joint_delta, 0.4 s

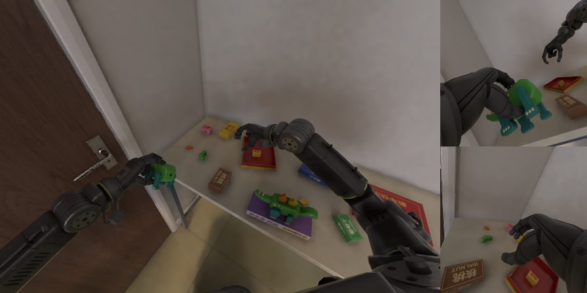R joints 25 48 -19 122 50 -61 39, 526 -182 195, 22 42 -88, 95 12 30, 39, tips 12 13 104, 20 65 105, 5 65 105, -9 34 56, -18 33 50. L joints 14 56 -30 128 54 -20 16, 469 101 184, 37 -61 -70, -62 39 -68, 43, tips 13 -12 105, 19 -67 105, 5 -67 105, -7 -25 63, -16 -28 66. Torso joints 762. Base. Camera 130 -20 586, 70 -15 -70, -21 -98 0

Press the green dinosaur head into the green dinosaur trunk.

R503497497496499500498500t500500500i500500500m500500499r500500499l501500499 L503501498498502501499485t503458484i499523494m500522492r500500501l501500500 B489488509
